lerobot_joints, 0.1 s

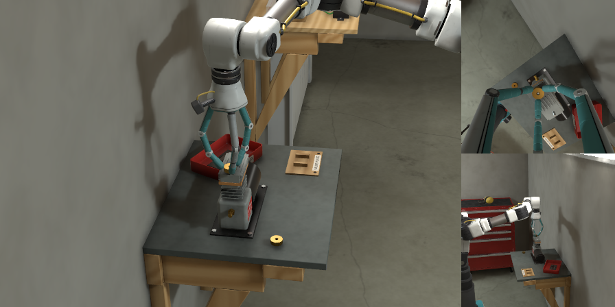R joints 114 14 -100 84 108 -87 143, 640 29 980, 0 0 -100, 26 -96 0, 26, tips 0 -19 199, 17 7 199, -18 10 199. Torso joints 280. Base. Camera 567 1456 1832, 4 -87 -50, -100 -3 -4
{"j1.pos": 113.6, "j2.pos": 14.1, "j3.pos": -99.5, "j4.pos": 84.4, "j5.pos": 107.6, "j6.pos": -86.7, "j7.pos": 143.0, "grip.pos": 15, "thumb_x.pos": 0.0, "thumb_y.pos": -18.8, "thumb_z.pos": 198.8, "index_x.pos": 16.9, "index_y.pos": 7.4, "index_z.pos": 198.8, "middle_x.pos": -17.8, "middle_y.pos": 9.9, "middle_z.pos": 198.9, "t1.pos": 280.3, "forward.pos": 0.0, "left.pos": 0.0, "turn_left.pos": 0.0}

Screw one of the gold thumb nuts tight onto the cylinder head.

{"j1.pos": 111.6, "j2.pos": 14.4, "j3.pos": -96.4, "j4.pos": 84.3, "j5.pos": 105.5, "j6.pos": -89.3, "j7.pos": 107.9, "grip.pos": 17, "thumb_x.pos": 0.0, "thumb_y.pos": -20.2, "thumb_z.pos": 198.7, "index_x.pos": 18.2, "index_y.pos": 8.1, "index_z.pos": 198.8, "middle_x.pos": -18.8, "middle_y.pos": 10.3, "middle_z.pos": 198.9, "t1.pos": 278.7, "forward.pos": 0.0, "left.pos": 0.0, "turn_left.pos": 0.0}
